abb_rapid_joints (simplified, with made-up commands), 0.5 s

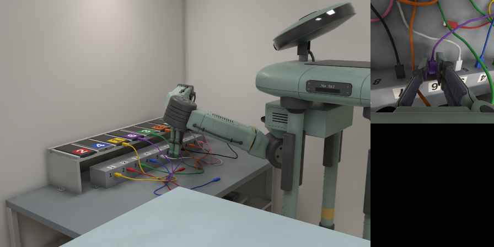R joints -48 111 86 102 -104 -102 -61, 707 16 57, -2 25 -97, -12 96 25, 16. Torso joints 587. Base. Camera -457 1178 570, 67 -70 -23, -73 -69 -2
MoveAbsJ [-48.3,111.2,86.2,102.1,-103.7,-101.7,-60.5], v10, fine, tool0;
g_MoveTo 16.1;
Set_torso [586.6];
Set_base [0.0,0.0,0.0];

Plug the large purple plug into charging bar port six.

MoveAbsJ [-47.2,110.9,86.9,100.0,-102.9,-101.9,-59.4], v20, fine, tool0;
g_MoveTo 8.7;
Set_base [-0.7,-0.1,0.0];
